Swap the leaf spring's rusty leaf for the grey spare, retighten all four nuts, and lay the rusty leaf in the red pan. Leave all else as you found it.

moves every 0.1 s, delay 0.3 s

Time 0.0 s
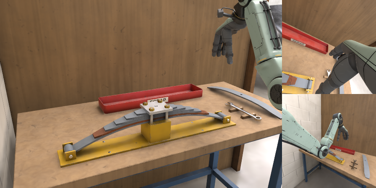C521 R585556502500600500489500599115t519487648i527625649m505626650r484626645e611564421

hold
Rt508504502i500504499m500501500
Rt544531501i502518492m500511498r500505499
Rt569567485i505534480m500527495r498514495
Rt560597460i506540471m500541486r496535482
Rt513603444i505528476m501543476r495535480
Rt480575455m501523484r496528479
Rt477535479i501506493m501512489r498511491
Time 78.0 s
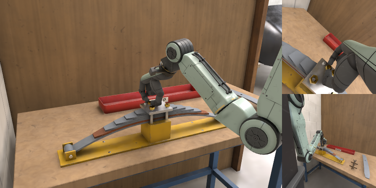C521 R512597476499600502445497583008t522536628i525571631m508554576r486552567e584584398

Rt500503500m500500507r500499506
Ri500499500r500499505
R500496500i500499500m500501503r500498505
R500489500r500499503
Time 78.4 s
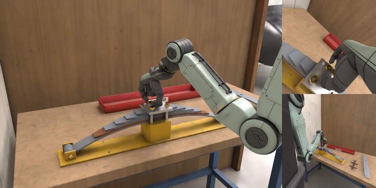C521 R512597476499600502445497583014t522533629i523579630m508552586r486550574e584584398

R500487497500498500500
R500490491500495500500
R501495482500492500500
R501498473500487500500
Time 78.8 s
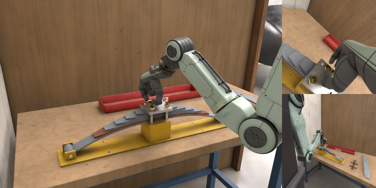C521 R512594475498600502444497583012t522534628i523578630m508553589r487548579e583583399

R501500471500486500500
R501502476499489500500
R501506485499493500500
R501510493499496500500
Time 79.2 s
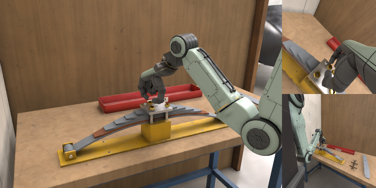C521 R512592466498600503432497574012t522534628i523578630m508553590r487548580e587584395

R500510498
R500505500500500500500
hold
hold
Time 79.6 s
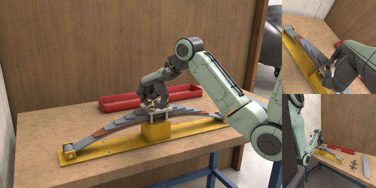C521 R513595461498600502426498567012t522534628i523578630m508553590r487548580e590585391

hold
Rt500503500i500497500
Rt500504500i500495500
hold
Rt500503500i500495500
Ri500495500
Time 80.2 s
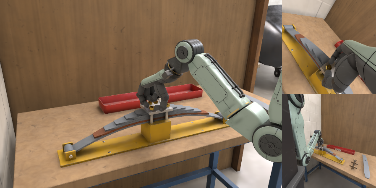C521 R513595461498600502426497567010t522536629i523577630m508553590r487548580e590585391

Rt500497500i500495500
Rt500498500i500499500
Rt501502498i501498498m500500499r500500499
Rt501507497i501495496m500499496r500500496
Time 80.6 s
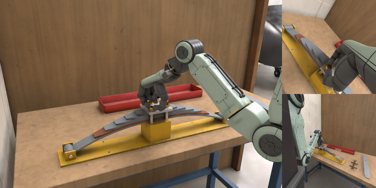C521 R513595461498600502426497567005t522538629i524571631m508553590r487548580e590585391

Rt501508497i501493496
Rm500500496r500500496
Rt501508498i502492497m500500496r500500497
Rm500500496r500500497
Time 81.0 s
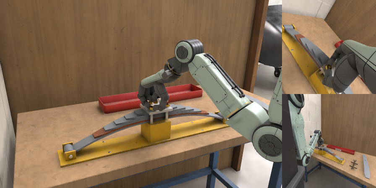C521 R513595461498600502426497567004t522538628i524570630m508552587r487549577e590585391

Ri502491496m500500496r500501497
Ri501491496m500500496r500501497
hold
Rm500500497r500501497
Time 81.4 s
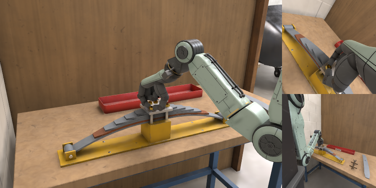C521 R513595461498600502426497567003t522539628i525570630m508552582r487549573e590585391

hold
R500499500m500501498r500501498
R500496500m500501498r500501498
R501494500500504500500
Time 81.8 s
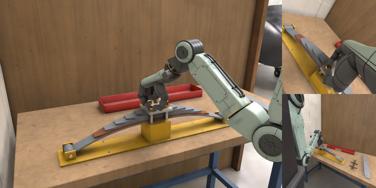C521 R513595461498600502426497567003t522539628i525570631m508552578r487550570e590585391

R503496501500510500500
R504498502500516500500
R506499502500521500500
R507499502500524500500
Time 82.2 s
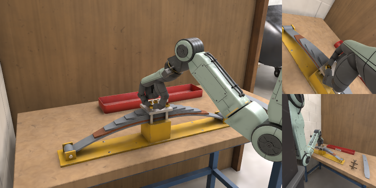C521 R513594461498600502429498570004t522539628i525570631m508553576r486551567e590585392

R507500502500525499500
R506501502501523499500
R505503502501519500500
R504505501500513500500
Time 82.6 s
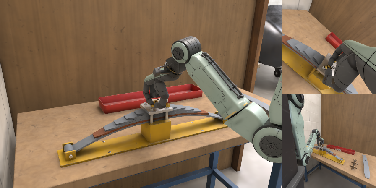C521 R516593462498600502456498590004t522539628i525570631m508553576r486551567e589585391

R502508501
R500508500500501499500
hold
hold
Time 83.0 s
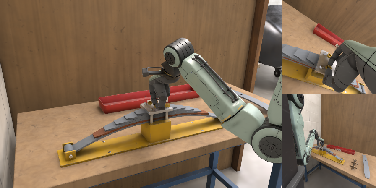C521 R518595462499600503480497598004t522539628i525570631m508553576r486551567e589585390

R500500500
hold
Rt500504499i500495498
Rt500501500i500499500
Rt500499500i500501500
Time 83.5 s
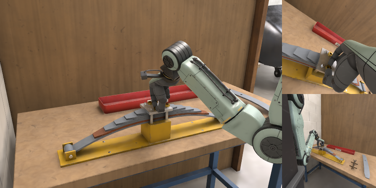C521 R518597462500600503480497598004t522539628i525570631m508553576r486551567e589585390

hold
Rt500499500i500501500
Rt500499500i500502500
Rt500495500i499506500m500500501r500500501
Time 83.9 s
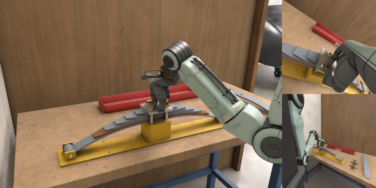C521 R518597462500600503480497598006t522537629i524571631m508553576r486551567e589585390

Rt500493501i499509499m500499506r500498506
Rt500497500i499509499m500500507
Rt500501500i499504500m500500507r500499506
Ri500499500m500500507r500499507
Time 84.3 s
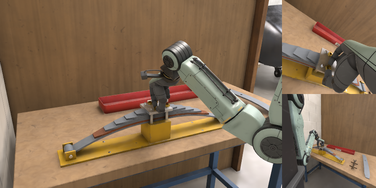C521 R518597462500600503480497598011t522534629i524574631m508553576r486551568e589585390

Rm500499506
R500496500i500498500r500499504
R500489500t500501499m500500502
R501486501500498500500r500500501
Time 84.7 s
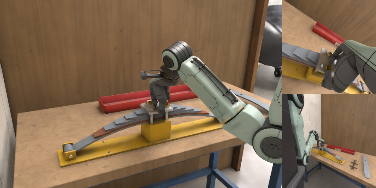C521 R518597462500600503480497598014t522533629i523579630m508553586r487549577e589585390

R503490502500495500500t500501500
R507495503500490500500
R512498505500484500500
R515500507500480500500
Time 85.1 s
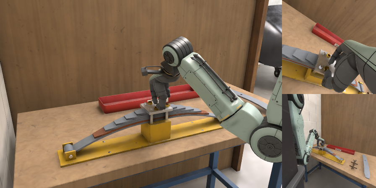C521 R518592463500600503477497597012t522535628i523578630m508552589r487548579e587585391

R516500508500479500500
R514500507500481501500
R510502504500486501500
R506506502500491500500
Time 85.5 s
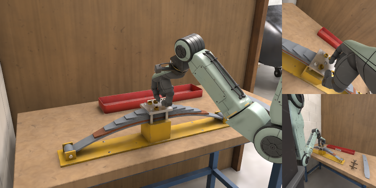C521 R524592465500600503453497588012t522535629i523578630m508552589r487548580e592585390

R503510501
R501510501500499500500
hold
hold
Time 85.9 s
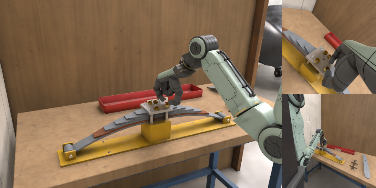C521 R527593467498600502437497578012t522535629i523578630m508552589r487548580e594585388

hold
Rt500503500i500497500
Rt500504500i500495500
Ri501495500
Ri501495500
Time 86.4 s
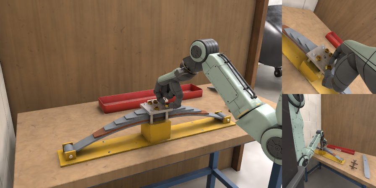C521 R527595467498600502437497577011t522535629i523578630m508552589r487548580e595585388

Rt500497500i500495500
Ri500495500
Rt500499500i500500499
Rt501504498i501498498m500500499r500500499
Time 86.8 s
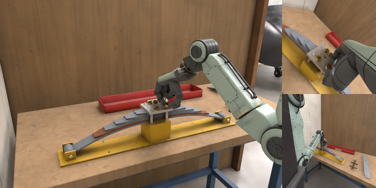C521 R528595467498600502437497577005t522538629i524572631m508552589r487548580e595585387

Rt501508497i501495497m500500496r500500496
Rt501509497i501493497
Rm500500496r500500496
Rt500508497i501492496m500500496r500500497
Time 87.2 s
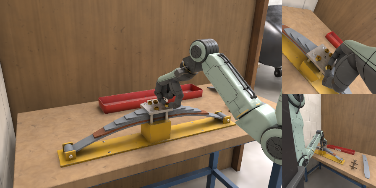C521 R527595467498600502437497578005t522537628i525570630m508552588r487548579e595585388

Ri502491496m500500496r500500497
Rm500500496r500501497
Rt501508497m500500496r500501497
hold
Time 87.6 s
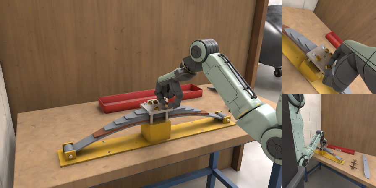C521 R527595467498600502437497578003t522539628i524570630m508552583r487548574e595585388

Rm500501497r500501497
hold
R500499500
R500496500m500501499r500501498
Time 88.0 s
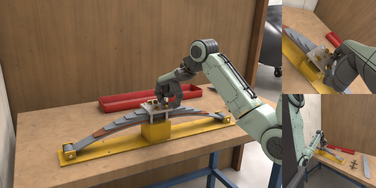C521 R527595467498600502437497578003t522539628i525570630m508553578r487549571e595585388

R497494499500501500500
R493496497500502500500
R491499496500503500500
R490502496500504500500
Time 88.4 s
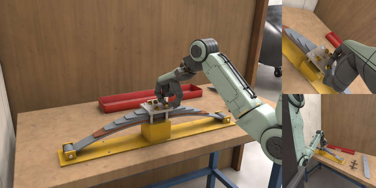C521 R527594467498600502437497578004t522539628i525570630m508554576r486551568e594585388

R492505497500503500500
R496508498
R499508499
hold
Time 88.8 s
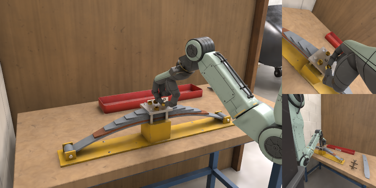C521 R523594465498600502441497581004t522539628i525570630m508554576r486551567e593585389

hold
hold
Rt501504499i501495498
Rt500501500i500499500
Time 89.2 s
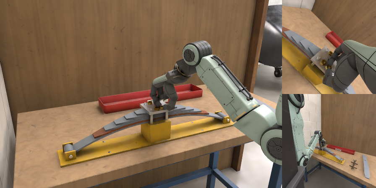C521 R523597465498600502441497581004t522539628i525569630m508554576r486551567e594585388

Rt500499500i500501500
hold
Rt500499499i500501499
Rt500499500i500501500
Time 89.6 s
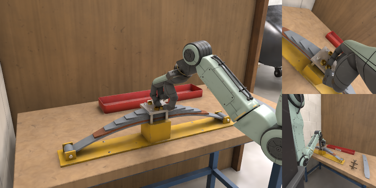C521 R523597465498600502441497581006t522538629i525570631m508554576r486551567e594585388

Rt500495500i499506500m500500501r500500501
Rt500495500i498508500m500499506r500498506
Rt500497500i498506500m500498509
Rt500501500i499502500m500498509r500499507
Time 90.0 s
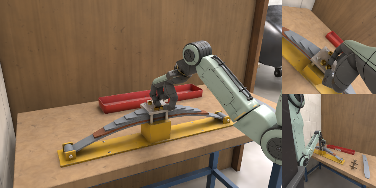C521 R523597465498600502441497581009t522536629i525573631m508554576r486551567e594585388

Rm499500507r500499507
hold
R500495500
R500485500m500500501r500500501
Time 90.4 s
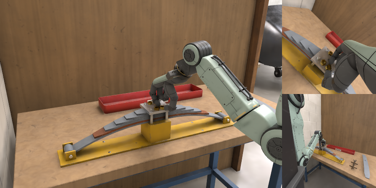C521 R523597465498600502441497581013t522534629i523578630m508552587r487549576e594585388

R499478501500502500500m500500501r500500501
R498477502500503499500
R494482504499506499500
R489490507499510500500
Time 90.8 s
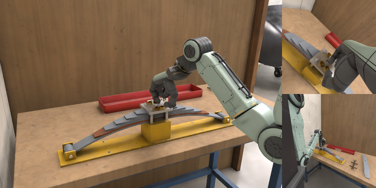C521 R523591465498600503442497582012t522534628i523578631m508552589r487548579e592585390

R487496509500512500500
R489498508500511500500
R493499505500507500500
R497499502500503500500
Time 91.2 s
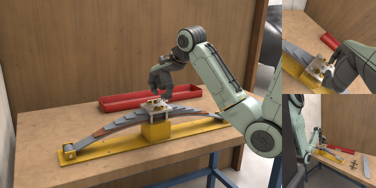C521 R519586468499600502454498589012t522534628i523578631m508553589r487548580e585584396

hold
hold
hold
Rt501497505i500503505m500500505
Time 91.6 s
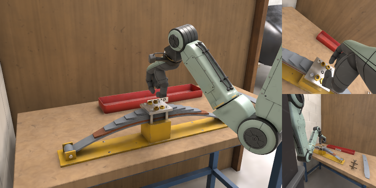C521 R517585469499600502460498592012t522534628i523578631m508553589r487548580e583583398

Rt501485516i499518517m499502523
Rt500469520i501534519m498526549
Rt500463514i507538511m500564553
Rt498470503i507523502m500562534
Rt497483499i506512499m502544511
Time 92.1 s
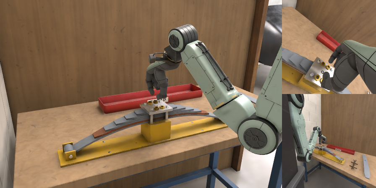C521 R517586469499600502460498592039t523519644i522598648m507556616r487548580e583583398

Rt497492498i503505499m502520500
hold
hold
hold
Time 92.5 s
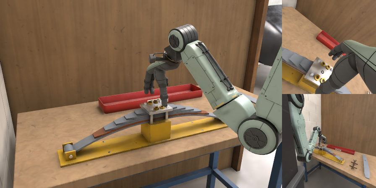C521 R517586469499600502460498592115t520488648i530624649m508621651r487548580e583583398

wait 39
R500505500t500506501i500496501m500498500
R500511500t500510501i500493501m500495500
R500516500m500491500
R500518500t500506500i500496500m500495500
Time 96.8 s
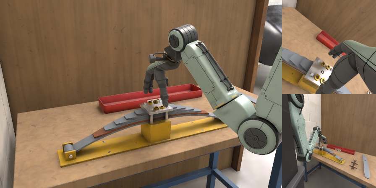C521 R517586469499600502460498592115t519487647i531625649m508626650r487548580e583584397

R500516500i500497500m500495500
R500511500i500496500m500496500
R500505500t500504501i500499500m500497500
Rt500500501i500499499m500498500
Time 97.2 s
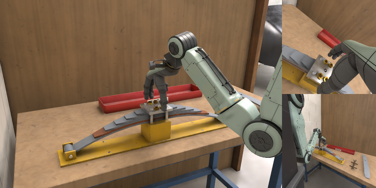C521 R517593469499600502460498592101t519498648i531617650m508618650r487548580e587584394

Rt500499500
Ri500499500
Ri500498500m500498500
Rt500503500i500494500m500495500
